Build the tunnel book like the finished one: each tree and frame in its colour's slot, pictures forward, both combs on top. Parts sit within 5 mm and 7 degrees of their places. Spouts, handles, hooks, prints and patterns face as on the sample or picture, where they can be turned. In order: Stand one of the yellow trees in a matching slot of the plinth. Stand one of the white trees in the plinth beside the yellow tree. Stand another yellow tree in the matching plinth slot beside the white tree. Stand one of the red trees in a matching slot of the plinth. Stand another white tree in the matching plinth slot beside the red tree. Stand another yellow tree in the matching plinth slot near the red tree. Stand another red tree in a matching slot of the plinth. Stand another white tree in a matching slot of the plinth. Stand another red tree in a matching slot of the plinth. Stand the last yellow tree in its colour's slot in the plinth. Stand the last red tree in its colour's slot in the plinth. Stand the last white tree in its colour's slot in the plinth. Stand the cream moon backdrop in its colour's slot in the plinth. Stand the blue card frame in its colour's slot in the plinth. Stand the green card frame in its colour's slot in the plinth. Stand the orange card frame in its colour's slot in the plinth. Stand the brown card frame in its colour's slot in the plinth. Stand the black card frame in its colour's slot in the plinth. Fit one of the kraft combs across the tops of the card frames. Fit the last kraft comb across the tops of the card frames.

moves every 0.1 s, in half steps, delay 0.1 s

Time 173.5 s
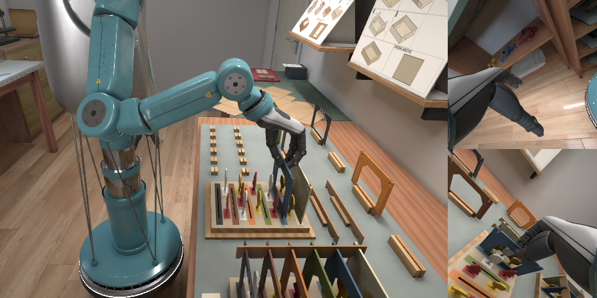C529 R542583389511599494599490507000t515539624i521554626m504554626e446563391 L413684576499600500408499460096t515512623i521394624m504394625e371568581

R500504497503500500500
R500506493507500500500
R501504494
R500502497
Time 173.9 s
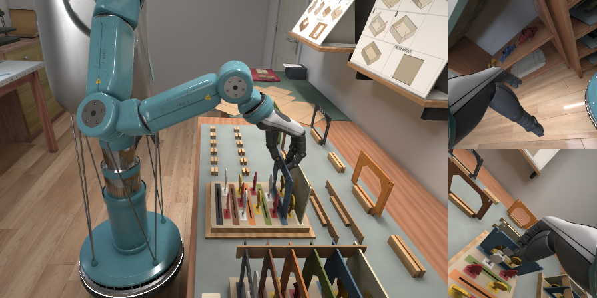C529 R542584389511599497599489507000t515539624i521554626m504554626e446563392 L413684576499600500408499460096t515512623i521394624m504394625e371568581

hold
hold
R502504499501500502500
R500510497
R500514497503498500500
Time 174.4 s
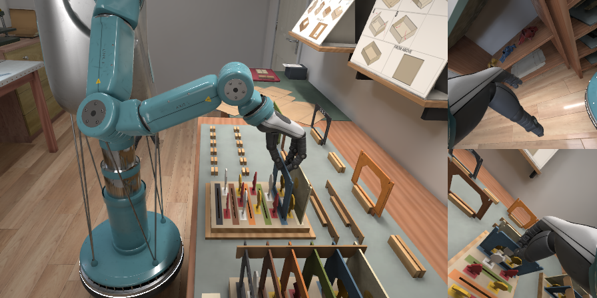C529 R542584388510599498599490507000t515539624i521554626m504554626e446563392 L413684576499600500408499460096t515512623i521394624m504394625e371568581

R500512497t501502499m500498499
R499508498t500501500i500499500m500499500
Rt500499500i500501500m500501500
R500500500t500499500i500502500m500502500
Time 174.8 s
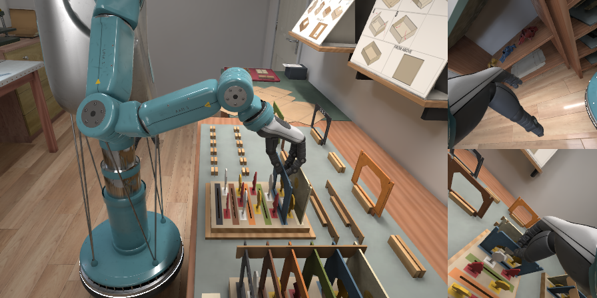C529 R542587388510599499599490508001t515538625i521554626m504554626e446564392 L413684576499600500408499460096t515512623i521394624m504394625e371568581

Rt500498500i500503500m500503500
Rt500497500i500503500m500503500
Rt500494500i500506500m500506500
hold
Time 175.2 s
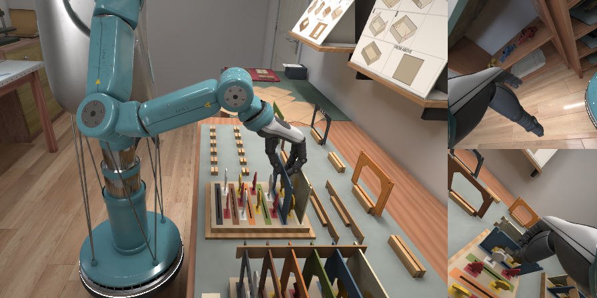C529 R542587388510599499599490508006t515536625i521557626m504557626e446564392 L413684576499600500408499460096t515512623i521394624m504394625e371568581

Rt500497500
hold
R501498502
R501486504
R502474513
